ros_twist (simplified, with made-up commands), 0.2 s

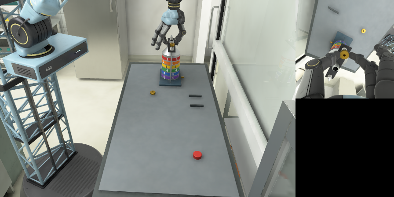R 571 440 273, -1 0 -100, -70 -72 1, 24, tips 0 -26 175, 30 94 176, 0 21 178, -30 95 176. Base. Camera 1009 -757 787, -36 74 -57, 90 43 -1

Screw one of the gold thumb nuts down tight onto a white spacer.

twist: {linear: {x: 0.002, y: 0.000, z: -0.021}, angular: {x: 0.00, y: 0.00, z: 0.00}}
gripper: {position: 0.009}
thumb: {thumb_x: 0.000, thumb_y: 0.000, thumb_z: 0.000}
index: {index_x: 0.000, index_y: 0.000, index_z: 0.000}
middle: {middle_x: 0.000, middle_y: 0.000, middle_z: 0.000}
ring: {ring_x: 0.000, ring_y: 0.000, ring_z: 0.000}
cmd_vel: {linear: {x: 0.000, y: 0.000}, angular: {z: 0.00}}
